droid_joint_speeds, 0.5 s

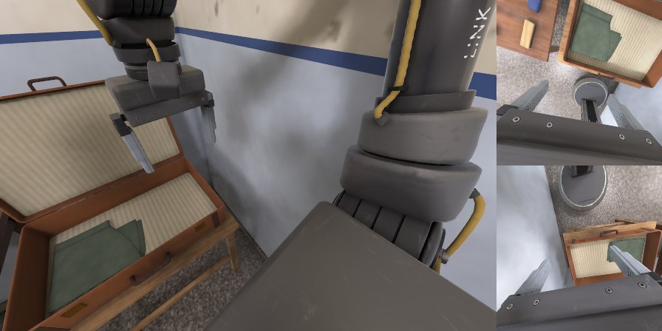R joints 164 17 -124 119 -45 57 -166, 364 -132 543, 0 0 -100, 0 100 0, 110. L joints 145 21 -137 84 -77 51 137, 537 291 523, 0 0 -100, 0 -100 0, 110. Torso joints 680. Base. Head -43 43. Camera 111 -58 722, 54 -50 -68, -68 -73 0

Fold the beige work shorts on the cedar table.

[0.00, 0.00, 0.00, 0.00, 0.00, 0.00, 0.00, 0.00, 0.00, 0.00, 0.00, 0.01, 0.00, 0.00, 0.00, 0.00, 0.000, 0.000, 0.000, 0.308, 0.00, 0.00]
